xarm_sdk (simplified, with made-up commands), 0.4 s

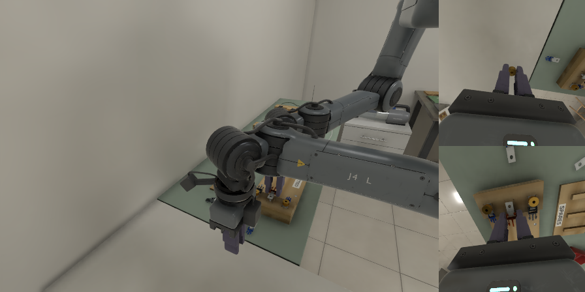R 281 112 860, 0 0 -100, 100 1 0, 21. L 280 358 903, 0 0 -100, 3 -100 0, 16. Base. Camera 139 614 1279, 48 -74 -47, -85 -53 -4
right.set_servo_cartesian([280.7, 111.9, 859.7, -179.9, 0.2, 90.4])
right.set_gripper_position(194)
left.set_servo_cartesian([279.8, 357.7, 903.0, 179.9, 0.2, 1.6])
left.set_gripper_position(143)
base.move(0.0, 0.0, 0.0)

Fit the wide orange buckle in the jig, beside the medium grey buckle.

right.set_servo_cartesian([280.9, 112.0, 855.7, -180.0, 0.1, 90.9])
right.set_gripper_position(4)
left.set_servo_cartesian([279.9, 357.5, 903.1, 179.9, 0.2, 1.6])
left.set_gripper_position(0)
